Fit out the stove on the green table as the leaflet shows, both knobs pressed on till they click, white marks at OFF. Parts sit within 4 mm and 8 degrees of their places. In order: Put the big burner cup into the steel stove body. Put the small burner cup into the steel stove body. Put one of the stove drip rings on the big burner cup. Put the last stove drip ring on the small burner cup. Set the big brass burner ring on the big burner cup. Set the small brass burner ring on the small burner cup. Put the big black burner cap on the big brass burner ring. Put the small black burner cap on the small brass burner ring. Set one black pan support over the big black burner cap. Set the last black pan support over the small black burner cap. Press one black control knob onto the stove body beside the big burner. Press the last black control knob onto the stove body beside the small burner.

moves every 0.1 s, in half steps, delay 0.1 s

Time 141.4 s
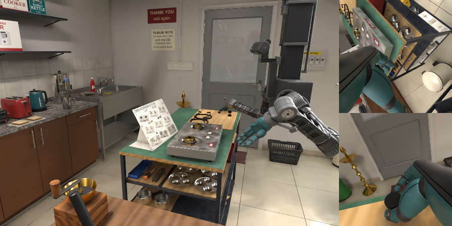C516 R643655849440563548562500578023t515521625i515573626m506544575r490540566e713639735 L587601481425564483488462408096t515512623i521394624m504394625r487393622e688605491

Rt500501499i500497499
Rt501507497i501491497m500500498r500500498
R500502500t501514496i502485495m500500497r500500497
Rt501517496i502484496r500500497
Rt501518496i502484496m500500497r500500497
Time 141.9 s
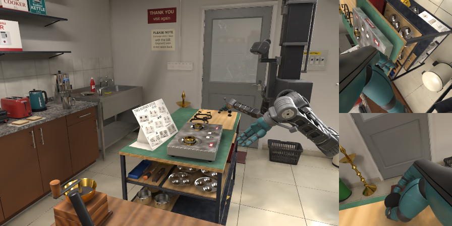C516 R643655849440563549562500578019t515522624i515569625m506544573r490540565e713639735 L587601481425564483488462409096t515512623i521394624m504394625r487393622e688605491

R500496500m500500497r500500497
R500482500m500500497r500500497
R499464497m500500497r500500497e507492509
R495450487500498500500e511490509
R487444470500494500500t502517496m500500497r500501497e514494502
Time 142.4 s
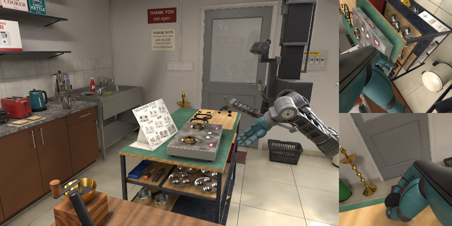C516 R643650848440563549562500578019t515523624i515569625m506544568r490540560e714638737 L587601481425564483488462409096t515512623i521394624m504394625r487393622e688605491

R473452441500486500500e522502490
R461466413500478500500m500500497r500501498e529508478
R454470395498474499500e532510472
R449468386498472499500m500501498r500501499e528508475
R443470384500470500500e525508478
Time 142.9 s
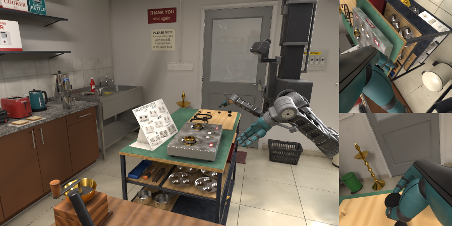C516 R635640831434563540551499586019t515523624i515569625m506544564r490542557e720639733 L587601481425564483488461409096t515512623i521394624m504394625r487393622e688605491

R440472382500468500500e519506482
R435476383499468502500e511504490
R433478384497470501500e504502495
R429480387498470499500e495500502
R427482388500468500500e486500507
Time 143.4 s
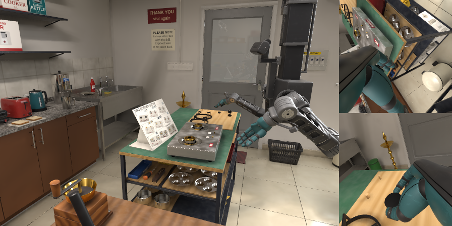C516 R618633799425563520526500597019t515523624i515569625m506545563r490542556e723640729 L587601481425564483488461409096t515512623i521394624m504394625r487393622e688605491

R426484389500468500500e480502511
R426486389499470502500e472500514
R426484389499470502500e465500515
R428486388498470499500e459500515
R432484386498470499500e452500514
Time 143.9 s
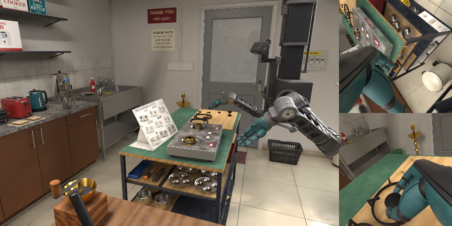C516 R599628769423563499499499600019t515523624i515569625m506545563r490542556e717640732 L587601481425564483488461409096t515512623i521394624m504394625r487393622e688605491

R433486384500470500500e449502513
R437486383500468500500e446502509
R440486382500468500500e442504503
R443486380497468501500e438504497
R447488377497470501500e436506492
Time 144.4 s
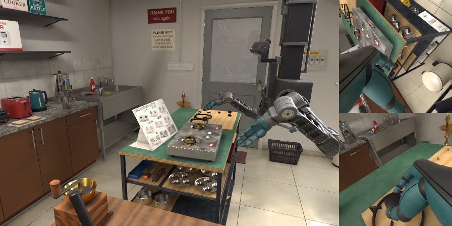C516 R581625737426564478471499596019t515523624i515569625m506545563r490542556e703641734 L587601481425564483488461409096t515512623i521394624m504394625r487393622e688605491

R451488376498470499500e434506487
R454490375500470500500e432506481
R457490372500468500500e432506475
R460490371500468500500e433504469
R460490371497470501500e433502462
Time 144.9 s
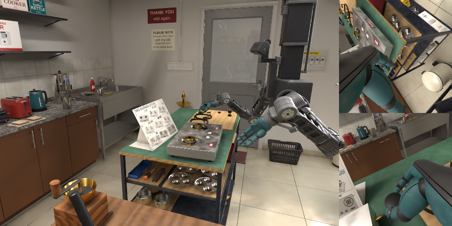C516 R568622703435564459446500584019t515523624i515569625m506545563r490542556e684643730 L587601481425564483488461409096t515512623i521394624m504394625r487393622e688605491

R460492371497470501500e433500458
R460494371500468500500e432498455
R459494373500468500500e432494451
R457496372498470499500e433490449
R454498374498470499500e433484447
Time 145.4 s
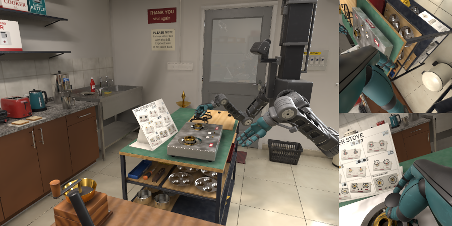C516 R558620668449564442425500566019t515523624i515569625m506545563r490542556e666642719 L587601481425564483488461409096t515512623i521394624m504394625r487393622e688605491

R450500374499470502500e434478445
R450500374499470502500e427458468
R449502376500470500500e420440489
R449504386500472500500e418430493
R453506401498476499500e436444477
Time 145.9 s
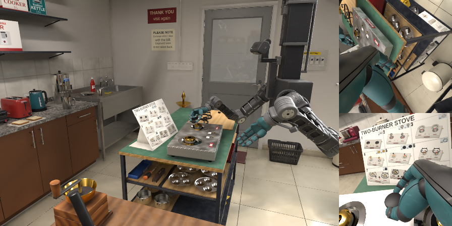C516 R545620634467564431410500543019t515523624i515569625m506545563r490542556e646633709 L587601481425564483488461409096t515512623i521394624m504394625r487393622e688605491

R461506420498480499500e456462461
R472504440498486499500e473476462
R480504461499490502500
R490502483
hold
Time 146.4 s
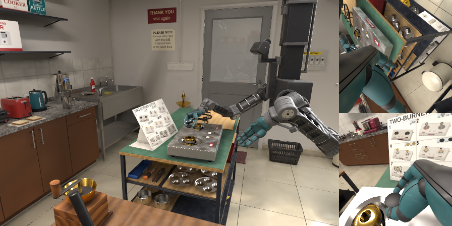C516 R536621613479564426404500527019t515523624i515569625m506545563r490542556e635623701 L587601481425564483488461409096t515512623i521394624m504394625r487393622e688605491

R500498500498500499500
hold
hold
R501502487
R502506470
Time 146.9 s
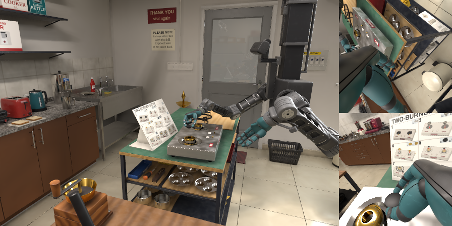C516 R536621613480563425403500526019t515523624i515569625m506545563r490542556e634623699 L587601481425564483488462408096t515512623i521394624m504394625r487393622e688605491

R502512451
R503514438
R503514432e489488456
R503514434e480476470
R501518452e480474485
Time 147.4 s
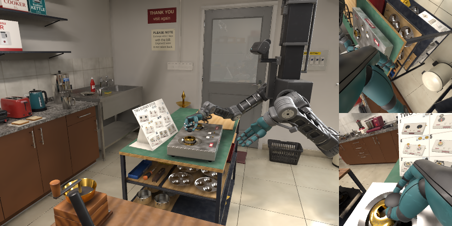C516 R537624600480563425403501526019t515523624i515569625m506545563r490542556e633622691 L587601481425564483488461409096t515512623i521394624m504394625r487393622e688605491

R501522472e486480496
R501522487e491486505
R499518497e494490508
R499514502e496492509
R500510500e496492509
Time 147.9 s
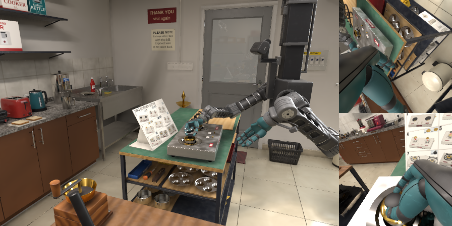C516 R537630592480563425404500526019t515523624i515569625m506545563r490542556e629617690 L587601481425564483488462409096t515512623i521394624m504394625r487393622e688605491

hold
hold
hold
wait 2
R500500500t500513497i502488497m500500499r500501500
Rt500504499i501496499m500500499r500501500
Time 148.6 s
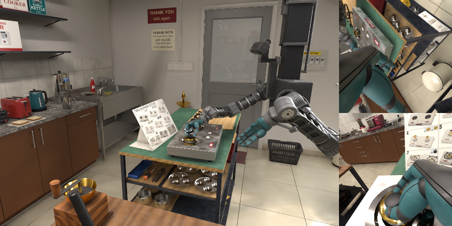C516 R537631592480563425403500526019t516523624i515569625m506545563r490542556e629616691 L587601481425564483488462408096t515512623i521394624m504394625r487393622e688605491

Rt500499500i500501500m500500501r500499500
Rt500497500i500503500m500500501r500499500
Rt500495500i500504500
hold
Ri500503500
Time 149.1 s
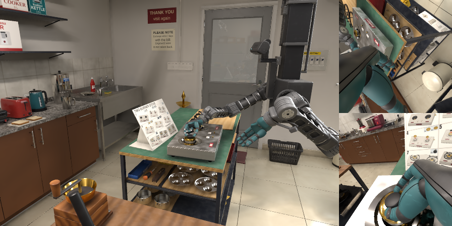C516 R537631592480563425403500526025t516519624i515573625m506545564r490542556e629616691 L587601481425564483488462408096t515512623i521394624m504394625r487393622e688605491

Rt500499500i500501500
R501498503t500497500i500505500m500499502r500500502
R503486512m500499505r500499505
R506474527t499497500m500499507r500498506
R506464542m500500506r500498506
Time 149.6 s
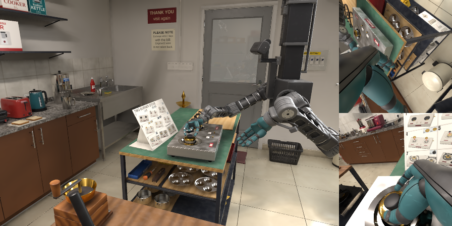C516 R537628595480563425404500526031t516515624i515579625m506544568r490541561e629616693 L587601481425564483488462409096t515512623i521394624m504394625r487393622e688605491

R506458553m500500505r500499505
R505454563
R506452568m500500502e502484560
R504462556
R502474540m500500501
